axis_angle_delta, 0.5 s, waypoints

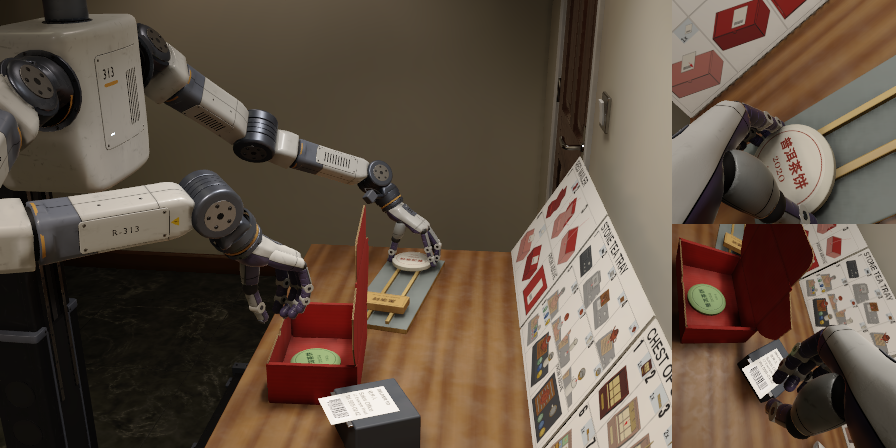R 446 -256 275, 0 0 -100, 57 82 0, 16, tips 15 31 124, 21 62 125, 4 62 125, -12 63 122, -28 65 109. L 593 519 34, -1 -10 -99, -99 16 0, 92, tips 15 5 125, 21 -103 125, 4 -101 126, -13 -99 122, -27 -97 106. Base. Camera 721 -1237 786, -17 92 -35, 99 17 -2

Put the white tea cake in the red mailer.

right position: 0.0 0.0 0.0; gripper: 1.6; thumb: 0.0 0.0 0.0; index: 0.0 0.1 0.0; middle: 0.0 0.0 0.0; ring: 0.0 0.0 0.0; little: 0.0 0.0 0.0
left position: -1.4 -1.8 6.7; rotation: 0.04 0.10 -0.99 2.0; gripper: 7.7; thumb: 0.1 -3.0 0.2; index: -0.1 1.7 0.4; middle: 0.1 1.1 0.1; ring: 0.0 0.0 0.0; little: 0.0 -0.1 0.0
base: 0.0 0.0 0.0
